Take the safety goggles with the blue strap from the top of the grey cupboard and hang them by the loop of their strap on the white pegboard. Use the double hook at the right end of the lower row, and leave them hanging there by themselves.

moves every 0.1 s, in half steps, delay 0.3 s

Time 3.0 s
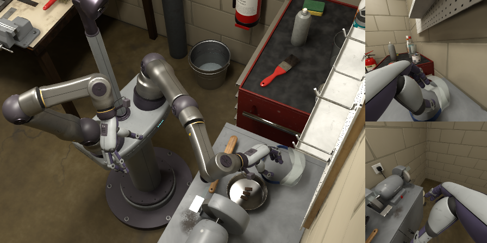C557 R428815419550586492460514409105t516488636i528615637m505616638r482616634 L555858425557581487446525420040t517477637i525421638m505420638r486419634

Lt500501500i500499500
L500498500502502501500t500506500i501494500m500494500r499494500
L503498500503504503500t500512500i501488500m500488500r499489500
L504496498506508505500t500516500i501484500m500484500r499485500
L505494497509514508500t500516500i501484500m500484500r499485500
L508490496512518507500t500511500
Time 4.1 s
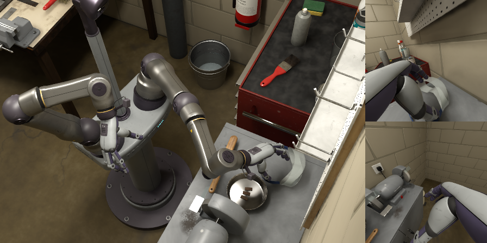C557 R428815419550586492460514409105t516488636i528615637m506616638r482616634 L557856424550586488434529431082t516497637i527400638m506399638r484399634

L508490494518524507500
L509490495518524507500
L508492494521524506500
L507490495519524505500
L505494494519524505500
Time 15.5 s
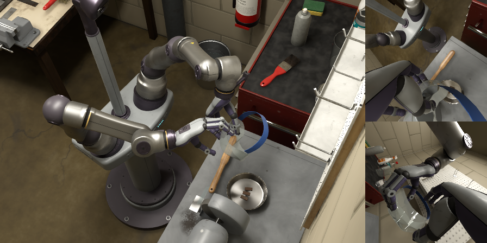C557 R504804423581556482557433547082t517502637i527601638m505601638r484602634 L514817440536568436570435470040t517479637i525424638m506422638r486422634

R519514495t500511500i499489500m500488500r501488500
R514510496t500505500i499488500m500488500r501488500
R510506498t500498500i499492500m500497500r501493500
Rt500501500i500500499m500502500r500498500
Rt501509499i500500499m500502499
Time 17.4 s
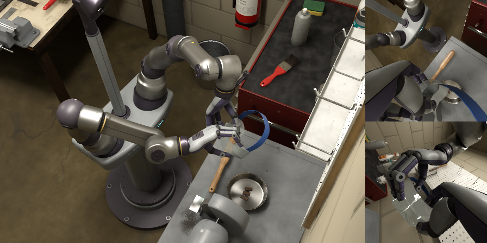C557 R513811421581556481557434548040t516521637i525576637m506579637r485582634 L515817440536568436570435470040t518480637i525424638m506422638r486422634

L500502497t499502500i500498500m500497500r500497500
Lt499505500i501493500m500493500r499492500
Lt499510499i501487500m500488500r499487500
Lt498513499i501486500m500487500r499487500
Lt499507500
Lt500501500m500496500
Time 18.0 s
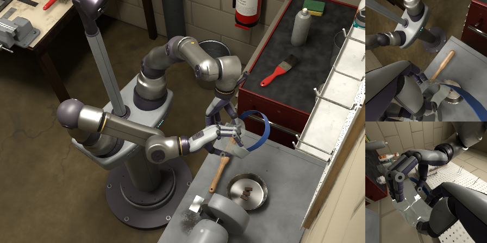C557 R513811421581556481557434548040t517521637i525576637m505579638r485582634 L514817440536568436569435469049t518484637i525420638m506418638r485418634

Rt499517496m500494498
L499498502t500498500i500499500m500499500r500499500
L495494503
L491490505t500501500i500498500m500498500r500497500
L484482510i500498500
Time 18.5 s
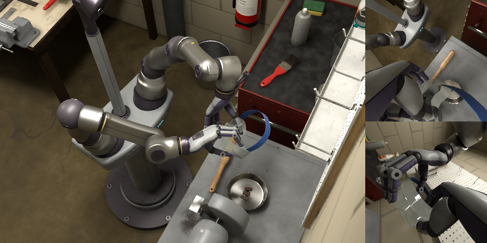C557 R513811421581556481557433548040t517522637i525577637m506580638r485582634 L514817440536568436569435469071t517493637i526406638m506406638r484406634

R500498500 L475472515t500502500i500498500m500498500
R500492497501502498500 L468464523t500503500i500497500m500497500r500497500
R500486490501504496500 L469466529t500502500i500498500m500498500r500498500
R503472484502506491500 L470470543t500504500i500496500m500496500r500496500
R505460475500508487500 L477478556t500502500i500498500m500498500r500498500
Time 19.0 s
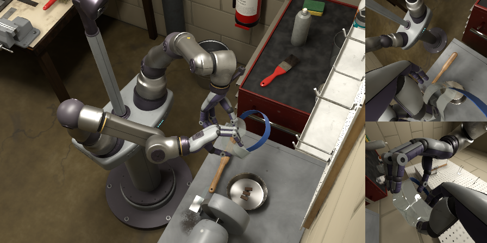C557 R513811421581556481557433548040t517522636i525577637m506580638r485582634 L510812443536568436569435469074t517494637i527404638m505403638r484403634

R505446468501512483500 L488486572t500504500i500496500m500496500r500496500
R507436459502516481500 L494494583t500502500i500498500m500498500r500498500
R507430459502518478500 L496496590t500504500i500496500m500496500r500497500
R510430456502518476500 L498498588t500502500i500498500m500498500
R508428455502518476500 L500500580t500503500i500497500m500497500r500497500
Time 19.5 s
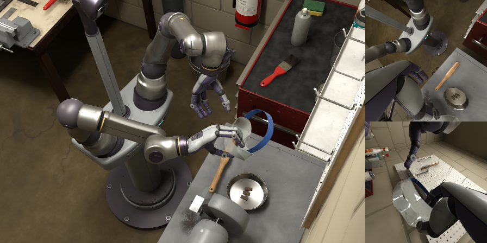C557 R514800414585547475553426542040t517522636i525577637m505580638r485582634 L504806458536568436569435470083t517498637i527399638m506399638r484398634

R509426454503518477500 L500500567t500502500i500498500
R508426455501518477500 L499500546i500498500m500498500
R510430456501518477500 L500500528
R508428455502518476500t498517497i500493499m500493498r500498500
R510426456503518477500 L499500504
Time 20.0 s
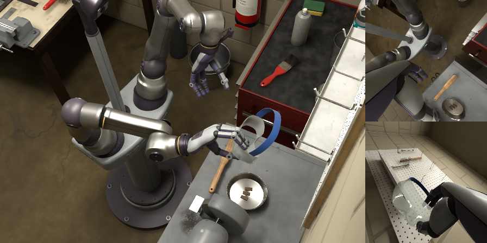C557 R517779401588529462542415533040t517522636i525577637m506580638r485582634 L503806479536568436569434470091t516502637i527396638m506395638r483395634

R510430456502518478500
R509434461502516478500
R508444465501514480500
R506456474500512484500
R504470483500508490500
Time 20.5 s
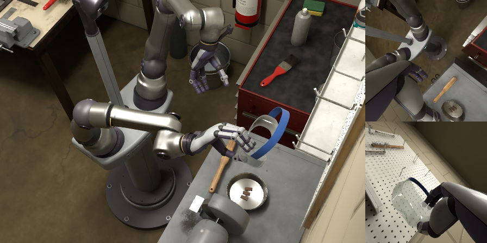C557 R519759389585512448528407525040t515522637i525576637m505580638r485583634 L503806481536568436569435469092t516502637i527395638m505394638r483395634

R502482488501506493500
R499490494
hold
hold
Rt501517496
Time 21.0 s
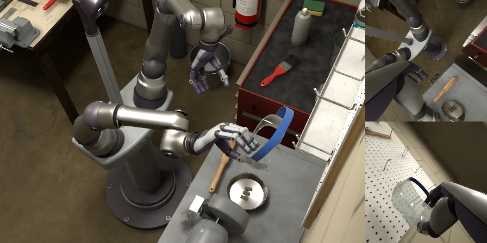C557 R520749383581503441520405522040t515522637i525576638m506580638r485583634 L503806481536568436569435469092t516502637i527395638m505394638r483395634

R501500498
R507502495
R512502492501500498500
R523504485501500496500
R530506478502500494500
R540510473504500493500
R541508472502500491500
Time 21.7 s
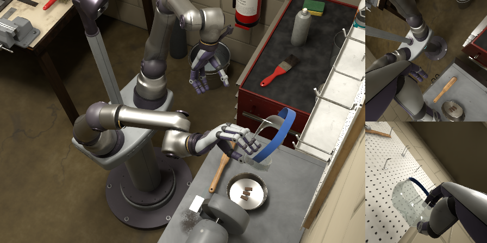C557 R522749382581503441519404522040t516522636i525576638m505580638r485582634 L503806481536568436569435469092t516502637i527395638m506394638r483395634

R540514473499500492500
R532516477498500490500
R527520483498500490500
R523522488495500491500
R520522488495500491500
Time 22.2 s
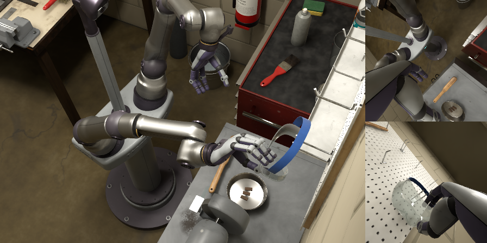C557 R532751375581499442513403521040t516522636i525576638m506580638r485582634 L503806481536568436569435469092t516502637i527395638m505394638r483395634

R520524488495500491500
R518520491495500491500
R515518491496500492500
R509514495
R505510497498502496500
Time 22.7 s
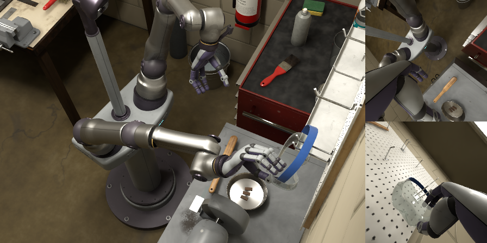C557 R538757371581489442505403525040t516522636i525576638m505580638r485582634 L503806481536568436569435469092t516502637i527395638m505394638r483395634

L500500500
R501502498500500500500
hold
hold
R500502500t501513498i500494498m500495498r500498500
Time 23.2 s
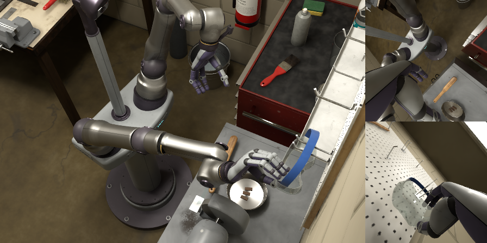C557 R541760369580484442501404527040t516522636i525576638m506580638r485582634 L503806481536568436569435469092t516502637i527395638m505394638r483395634

R500504500t500504500i500498500m500498500r500499500
R500504500t500499500i500501500m500501500r500501500
R501506498t499499500i500501500m500501500r500502500
Rt499498500i500501500m500502500r500503500
R500504497t499497500i500502500m500502500r500503500
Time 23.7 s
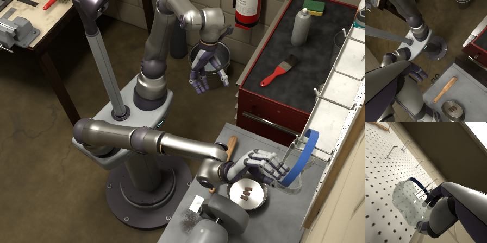C557 R541760369580484442501404527040t517521636i525577637m505580638r485582634 L503806481536568436569435469092t516502637i527395638m505394638r483395634

R500504497t500494500i501507500m500506500r500505500
R498504499t500489500i501514500m500511500r499510500
R500504500t501485500i502519499m500515499r499514500
R500502500t500483500i502518500m500517500r499516500
R497504503t500485500i501514500m500515500r499514499
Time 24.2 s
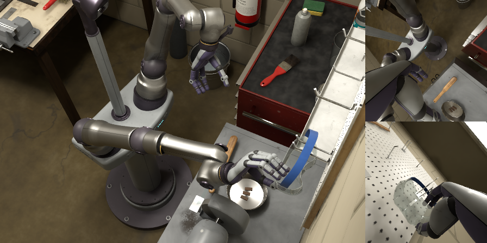C557 R541761369580485442501404527049t516518637i525582638m505584638r485586634 L503806481536568436569435469092t516502637i527395638m505394638r483395634

R489502507t500491500
R480502512
R473504517r500501500
R462504521
R456508526
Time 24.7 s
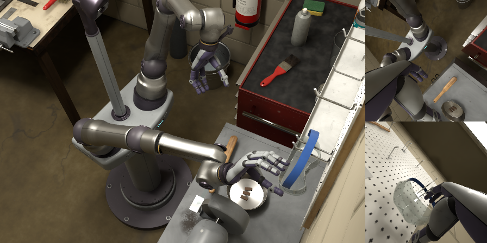C557 R540762370580485442501404527093t516496637i528606638m505606638r483607634 L503806481536568436569435469092t516502637i527395638m505394638r483395634

R446510531
R440512536
R433514538
R429514540
R434514537
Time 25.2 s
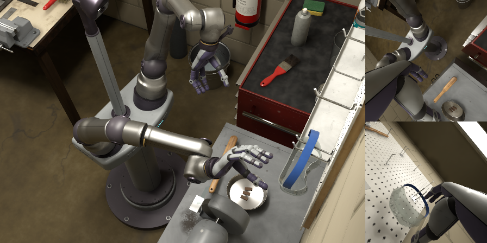C557 R529764376580484442501404527095t516495637i528607638m505607638r483608634 L503806481536568436569435469092t516502637i527395638m506394638r483395634

R445512533
R463508524
R477504515
R491504505
hold
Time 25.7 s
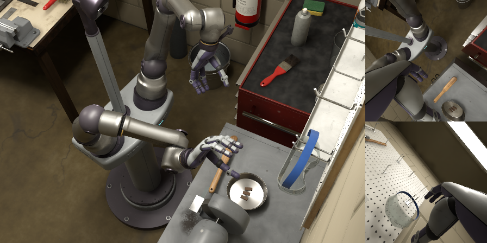C557 R511768386580484442501404527095t516495637i528607638m505607638r483608634 L503806481536568436569435469092t516502637i527395638m506394638r483395634

hold
hold
R500500500
hold
hold
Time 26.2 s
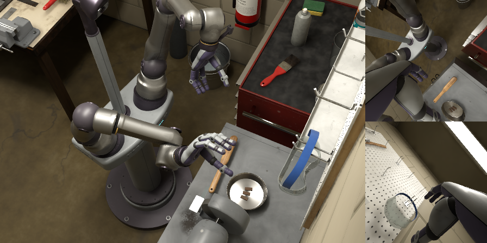C557 R507769388580485442501404527095t516495637i528607638m505607638r483608634 L503806481536568436569435469092t516502637i527395638m506394638r483395634

hold
hold
hold
hold
hold
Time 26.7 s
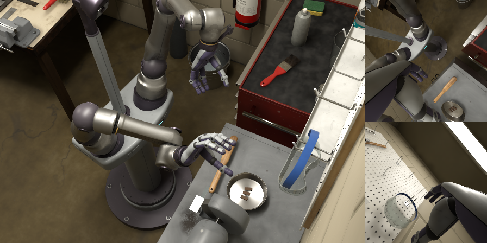C557 R507769388580485442501404527095t516495637i528607638m505607638r483608634 L503806481536568436569435469092t516502637i527395638m506394638r483395634

done
